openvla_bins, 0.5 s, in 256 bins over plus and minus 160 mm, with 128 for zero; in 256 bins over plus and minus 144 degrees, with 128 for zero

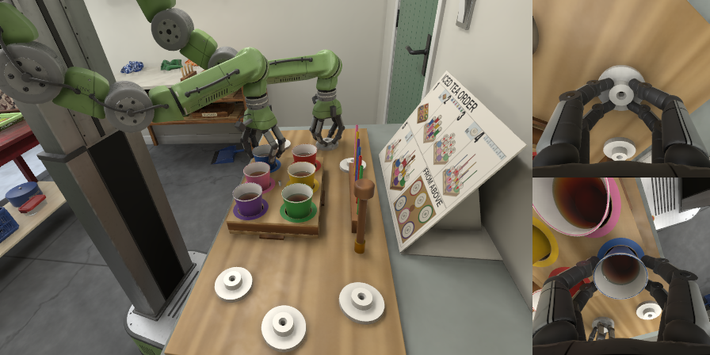R -5 -71 876, 12 82 55, -80 -25 55, 57, tips 19 -37 147, 18 35 147, -18 35 146, -18 -37 147. L 215 -134 1033, 12 82 55, 94 -28 21, 20, tips 18 18 147, 18 -18 147, -18 -16 146, -18 17 146. Base. Camera 524, -12 -82 -55

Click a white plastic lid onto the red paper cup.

128 125 126 128 128 128 146 128 123 128 128 133 128 128 134 128 128 122 128 126 116 119 128 128 128 0 128 123 127 128 134 125 128 134 126 128 122 126 128 128 128
